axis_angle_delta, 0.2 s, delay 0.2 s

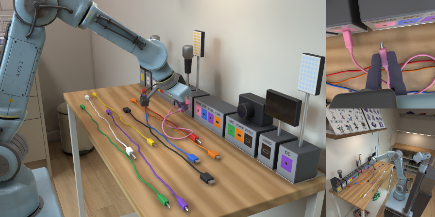R 580 -49 864, 51 3 -86, 6 -100 0, 11. Base. Camera 90 -912 1211, 42 84 -34, 90 -44 -1

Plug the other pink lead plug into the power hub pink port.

position: 1.4 -0.6 -1.0; rotation: -0.08 0.04 -1.00 4.0; gripper: 0.0
base: 0.0 0.0 0.0
